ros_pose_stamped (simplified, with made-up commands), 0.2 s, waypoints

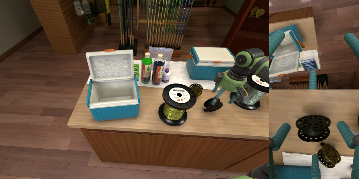R 412 -521 113, 0 0 -100, -32 95 0, 85. L 476 263 458, 0 0 -100, 0 100 0, 102. Camera 127 -21 610, 66 -18 -73, -26 -97 0
right_pose: {position: {x: 0.4117, y: -0.5211, z: 0.1133}, orientation: {x: 0.164, y: -0.986, z: -0.001, w: 0.001}}
right_gripper: {position: 0.0850}
left_pose: {position: {x: 0.4763, y: 0.2634, z: 0.4583}, orientation: {x: -0.001, y: 1.000, z: 0.000, w: 0.000}}
left_gripper: {position: 0.1020}

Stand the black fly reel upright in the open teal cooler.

right_pose: {position: {x: 0.4117, y: -0.5210, z: 0.1120}, orientation: {x: 0.163, y: -0.987, z: 0.000, w: 0.000}}
left_pose: {position: {x: 0.4762, y: 0.2631, z: 0.4583}, orientation: {x: -0.001, y: 1.000, z: 0.000, w: 0.000}}
